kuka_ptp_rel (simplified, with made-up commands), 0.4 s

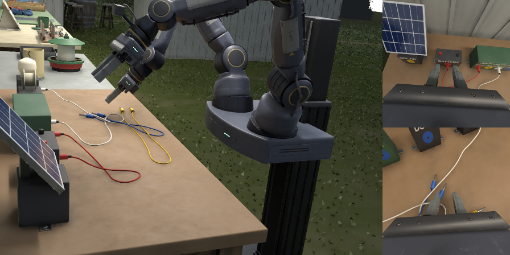R joints 7 31 2 124 51 -35 131, 504 -287 71, 62 -26 -74, -38 -93 1, 30. L joints 1 26 10 89 128 -30 36, 646 217 268, 71 0 -71, 0 -100 0, 30. Torso joints 511. Base. Camera 858 1315 502, -38 -87 -30, -92 37 9

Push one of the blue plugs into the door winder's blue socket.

R: PTP_REL {A1 -2.83, A2 4.20, A3 3.43, A4 5.84, A5 -4.83, A6 -15.35, A7 11.97}
L: PTP_REL {A1 -0.01, A2 -0.03, A3 -0.01, A4 0.05, A5 -0.02, A6 0.02, A7 0.03}
